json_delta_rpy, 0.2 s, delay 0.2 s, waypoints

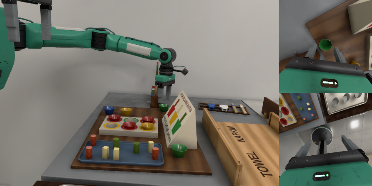R 444 -169 366, 0 0 -100, 0 -100 0, 110. L 718 441 72, 0 -1 -100, -43 -90 1, 60. Base. Camera 786 -683 386, -16 95 -25, 98 18 4

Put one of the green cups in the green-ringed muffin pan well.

{"right": {"position": {"x": 0.4, "y": -0.3, "z": -0.4}, "rotation": {"roll": 0.0, "pitch": -0.1, "yaw": 0.0}}, "left": {"position": {"x": -0.4, "y": -0.1, "z": -11.8}, "rotation": {"roll": 0.3, "pitch": 0.6, "yaw": 0.0}}, "base": {"forward": 1.0, "left": -0.3, "turn_left": 0.0}}
